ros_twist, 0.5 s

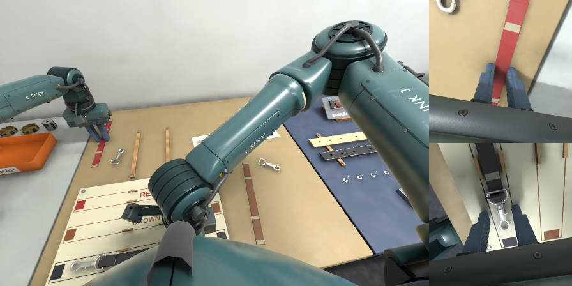R 235 10 32, 0 0 -100, 100 2 0, 32. L 617 290 12, 0 0 -100, -2 100 0, 18. Base. Camera 109 -14 445, 69 -12 -71, -16 -99 0

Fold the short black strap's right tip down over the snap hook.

right_twist: {linear: {x: -0.039, y: 0.067, z: 0.052}, angular: {x: 0.00, y: 0.00, z: -0.02}}
right_gripper: {position: 0.032}
left_twist: {linear: {x: 0.000, y: 0.000, z: 0.000}, angular: {x: 0.00, y: 0.00, z: 0.00}}
left_gripper: {position: 0.000}
cmd_vel: {linear: {x: 0.000, y: 0.000}, angular: {z: 0.000}}
